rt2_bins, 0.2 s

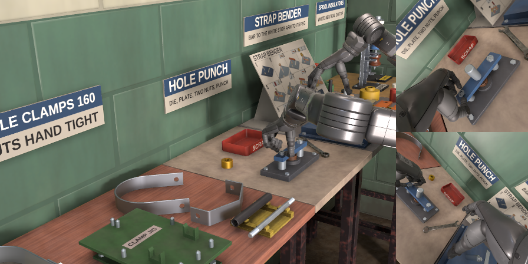R 452 -224 205, 0 0 -100, 100 0 0, 96, tips 15 -12 123, 21 106 124, 4 106 125, -13 107 122, -28 104 102. L 553 8 58, 0 0 -100, -82 57 0, 13, tips 18 -27 107, 18 -66 107, 6 -43 73, -10 -40 64, -22 -39 56. Base. Camera 247 1334 606, 37 -87 -33, -92 -38 -4

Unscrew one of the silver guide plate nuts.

0 128 128 128 128 128 128 0 128 128 128 128 128 128 128 128 128 128 128 128 128 128 128 128 127 128 128 129 70 222 128 128 128 128 128 128 128 128 128 128 128 129 129 128 129 128 128 128
